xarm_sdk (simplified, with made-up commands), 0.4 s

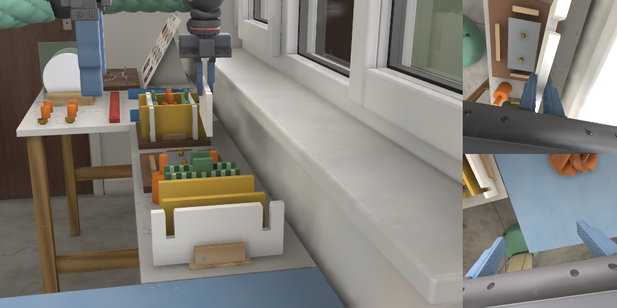R 616 -407 339, 0 0 -100, 0 -100 0, 110. L 819 192 194, -1 0 -100, 100 -6 -1, 11. Base. Camera 650 -1039 445, 17 94 -31, 98 -18 0
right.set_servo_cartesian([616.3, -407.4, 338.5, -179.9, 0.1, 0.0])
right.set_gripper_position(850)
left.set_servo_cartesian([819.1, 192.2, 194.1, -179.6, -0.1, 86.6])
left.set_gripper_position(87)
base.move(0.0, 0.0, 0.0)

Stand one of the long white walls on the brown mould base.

right.set_servo_cartesian([616.8, -407.9, 338.0, -180.0, 0.0, 0.0])
left.set_servo_cartesian([821.7, 204.0, 138.6, -179.6, -0.1, 89.7])
left.set_gripper_position(0)
